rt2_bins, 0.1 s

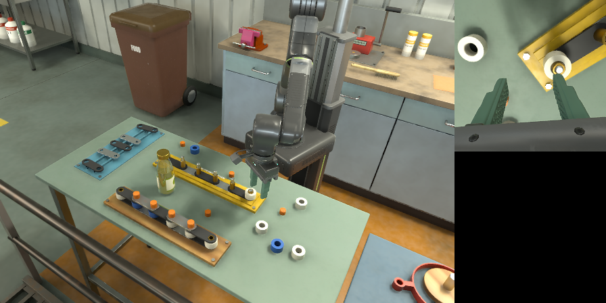R 420 210 950, 0 0 -100, -21 -98 0, 50. Base. Camera 1015 736 1689, -52 -60 -61, -77 64 3

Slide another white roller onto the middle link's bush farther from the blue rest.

0 131 146 128 128 128 128 139 128 128 128
